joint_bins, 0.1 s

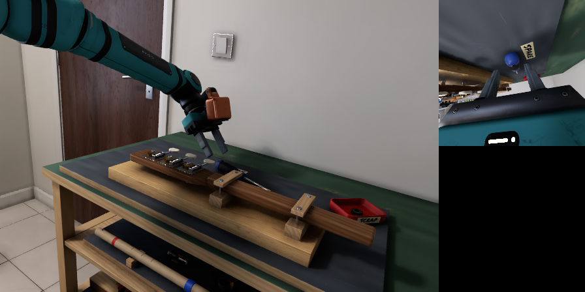R joints 6 17 93 -45 82 110, 766 -230 74, -18 -68 -71, 96 -26 0, 52. Camera 66 -582 335, 86 42 -30, 47 -88 11

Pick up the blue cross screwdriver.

130 129 130 127 125 129 121
